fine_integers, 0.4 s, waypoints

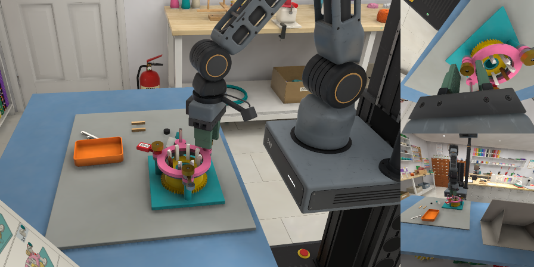R 381 66 111, 0 0 -100, 54 84 0, 34. Base. Camera 529 799 573, -15 -84 -52, -99 16 3
38146,6582,11149,-8750,-30154,18,3382,0,0,0

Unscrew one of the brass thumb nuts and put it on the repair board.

38119,6536,11171,-22085,-22317,-4,3382,35,1,1
